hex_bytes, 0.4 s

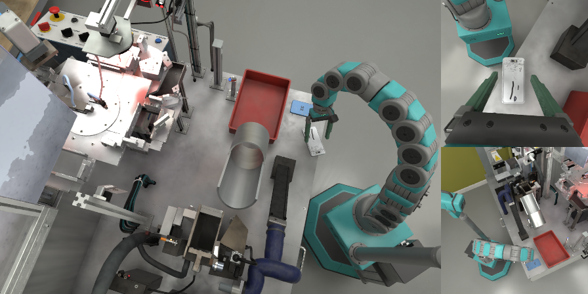R 382 1166 411, 8 87 -49, -99 -1 -17, 74. Camera 1215, 0 95 30, 100 0 0

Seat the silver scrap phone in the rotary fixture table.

8FD73B86B58D78873D805
